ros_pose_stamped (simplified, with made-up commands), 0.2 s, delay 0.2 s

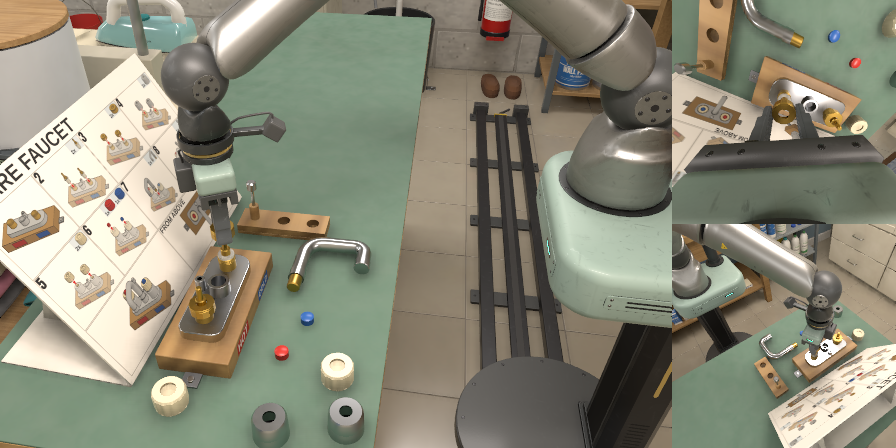R 606 217 121, -1 0 -100, -46 89 0, 32. Camera 334 832 644, 14 -77 -62, -99 -17 -1
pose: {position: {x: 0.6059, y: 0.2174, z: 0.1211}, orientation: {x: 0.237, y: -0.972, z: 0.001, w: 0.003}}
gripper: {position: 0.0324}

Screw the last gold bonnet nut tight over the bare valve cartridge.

pose: {position: {x: 0.6057, y: 0.2172, z: 0.0883}, orientation: {x: 0.236, y: -0.972, z: 0.001, w: 0.003}}
gripper: {position: 0.0000}
